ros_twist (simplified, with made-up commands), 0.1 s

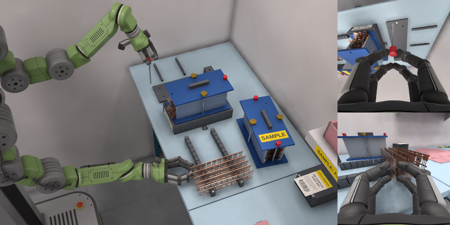R 648 -249 44, 94 -35 0, -35 -94 0, 12, tips 19 -14 146, 18 14 147, -18 14 147, -18 -14 147. L 654 211 251, 41 -7 -91, 17 99 0, 12, tips 19 12 146, 18 -16 146, -18 -6 146, -18 4 146. Base. Camera 354 -950 1278, 20 62 -76, 94 -33 -3

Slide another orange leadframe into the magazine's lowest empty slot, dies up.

right_twist: {linear: {x: 0.000, y: 0.000, z: 0.000}, angular: {x: 0.00, y: 0.00, z: 0.00}}
right_gripper: {position: 0.006}
right_thumb: {thumb_x: 0.000, thumb_y: 0.052, thumb_z: -0.001}
right_index: {index_x: 0.000, index_y: -0.051, index_z: 0.001}
right_middle: {middle_x: 0.000, middle_y: -0.043, middle_z: -0.002}
right_ring: {ring_x: 0.000, ring_y: 0.046, ring_z: -0.002}
left_twist: {linear: {x: 0.000, y: 0.000, z: 0.000}, angular: {x: 0.00, y: 0.00, z: 0.00}}
left_gripper: {position: 0.000}
left_thumb: {thumb_x: 0.000, thumb_y: 0.000, thumb_z: 0.000}
left_index: {index_x: 0.000, index_y: 0.000, index_z: 0.000}
left_middle: {middle_x: 0.000, middle_y: 0.000, middle_z: 0.000}
left_ring: {ring_x: 0.000, ring_y: 0.000, ring_z: 0.000}
cmd_vel: {linear: {x: 0.000, y: 0.000}, angular: {z: 0.00}}
